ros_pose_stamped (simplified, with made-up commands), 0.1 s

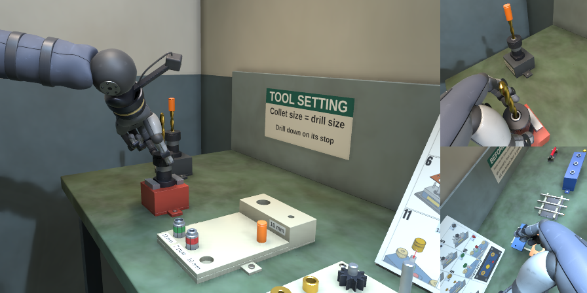R 470 -227 1219, 65 38 -66, 18 -92 -35, 96, tips 15 -12 123, 21 106 124, 4 106 125, -13 107 122, -28 104 102. L 487 525 969, 39 -11 -91, -26 -97 1, 51, tips 21 -13 124, 23 -78 125, 5 -80 124, -10 -40 60, -22 -41 53. Camera 172 -138 1169, 55 80 -24, 82 -57 1
right_pose: {position: {x: 0.4696, y: -0.2271, z: 1.2191}, orientation: {x: -0.911, y: -0.022, z: -0.361, w: 0.200}}
right_gripper: {position: 0.0960}
right_thumb: {thumb_x: 0.0149, thumb_y: -0.0120, thumb_z: 0.1231}
right_index: {index_x: 0.0211, index_y: 0.1056, index_z: 0.1242}
right_middle: {middle_x: 0.0039, middle_y: 0.1063, middle_z: 0.1253}
right_ring: {ring_x: -0.0126, ring_y: 0.1067, ring_z: 0.1216}
right_little: {little_x: -0.0282, little_y: 0.1044, little_z: 0.1022}
left_pose: {position: {x: 0.4869, y: 0.5253, z: 0.9692}, orientation: {x: 0.970, y: -0.128, z: 0.206, w: 0.030}}
left_gripper: {position: 0.0509}
left_thumb: {thumb_x: 0.0207, thumb_y: -0.0129, thumb_z: 0.1239}
left_index: {index_x: 0.0232, index_y: -0.0780, index_z: 0.1252}
left_middle: {middle_x: 0.0050, middle_y: -0.0796, middle_z: 0.1243}
left_ring: {ring_x: -0.0099, ring_y: -0.0404, ring_z: 0.0597}
left_little: {little_x: -0.0220, little_y: -0.0407, little_z: 0.0527}

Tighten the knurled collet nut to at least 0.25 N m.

right_pose: {position: {x: 0.4704, y: -0.2270, z: 1.2188}, orientation: {x: -0.911, y: -0.022, z: -0.360, w: 0.200}}
left_pose: {position: {x: 0.4871, y: 0.5243, z: 0.9681}, orientation: {x: 0.978, y: -0.012, z: 0.206, w: 0.004}}
left_gripper: {position: 0.0504}
left_thumb: {thumb_x: 0.0157, thumb_y: -0.0141, thumb_z: 0.1240}
left_index: {index_x: 0.0232, index_y: -0.0787, index_z: 0.1251}
left_middle: {middle_x: 0.0056, middle_y: -0.0792, middle_z: 0.1253}
left_ring: {ring_x: -0.0099, ring_y: -0.0409, ring_z: 0.0617}
left_little: {little_x: -0.0209, little_y: -0.0396, little_z: 0.0569}
